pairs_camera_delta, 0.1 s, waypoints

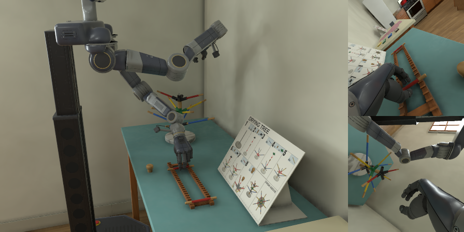R 135 -300 1622, 20 29 94, -97 17 16, 18, tips 15 30 125, 24 64 125, 7 63 126, -10 40 66, -21 39 59. L 33 236 1460, 6 98 21, -25 -19 95, 18, tips 15 -31 125, 24 -63 126, 6 -63 125, -10 -40 66, -22 -39 59. Base. Camera 718, -3 -95 -32

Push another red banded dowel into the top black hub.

R: position x=+0 y=+0 z=+0 rotation rx=-0.3 ry=+0.0 rz=-0.5 grip=-1 thumb thumb_x=-1 thumb_y=+0 thumb_z=+0 index index_x=+0 index_y=+0 index_z=+0 middle middle_x=+0 middle_y=-1 middle_z=+0 ring ring_x=+0 ring_y=+0 ring_z=+0 little little_x=+0 little_y=+0 little_z=-1 | L: position x=+0 y=+2 z=+1 rotation rx=+0.1 ry=-0.4 rz=+0.2 grip=-2 thumb thumb_x=+0 thumb_y=-3 thumb_z=+0 index index_x=+0 index_y=+3 index_z=+0 middle middle_x=+0 middle_y=+2 middle_z=+0 ring ring_x=+0 ring_y=+0 ring_z=+0 little little_x=+0 little_y=+0 little_z=+1 | base forward=+0 left=+0 turn_left=+0.0
